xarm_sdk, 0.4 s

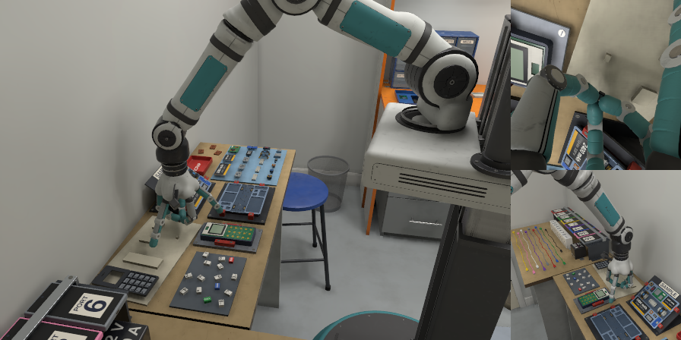R 597 220 32, -1 -2 -100, 92 -40 0, 4, tips 0 -9 132, 103 -33 138, 7 9 132, -7 8 133, -97 -32 141. Base. Camera 86 924 637, 35 -81 -47, -92 -40 0
arm.set_servo_cartesian([597.0, 219.9, 32.0, -180.0, 1.5, 66.2])
arm.set_gripper_position(22)
arm.move_thumb(0.0, -8.9, 132.3)
arm.move_index(102.8, -33.1, 137.9)
arm.move_middle(7.1, 8.6, 132.1)
arm.move_ring(-6.6, 7.6, 132.5)
arm.move_little(-97.4, -31.5, 140.8)
base.move(0.0, 0.0, 0.0)

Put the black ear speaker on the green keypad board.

arm.set_servo_cartesian([538.2, 211.7, 35.1, -179.7, 0.5, 97.7])
arm.set_gripper_position(0)
arm.move_thumb(0.0, -7.4, 130.3)
arm.move_index(103.1, -33.0, 137.6)
arm.move_middle(5.1, 7.0, 130.2)
arm.move_ring(-4.6, 6.5, 130.5)
arm.move_little(-97.1, -31.3, 141.0)
base.move(0.1, 0.1, 0.0)
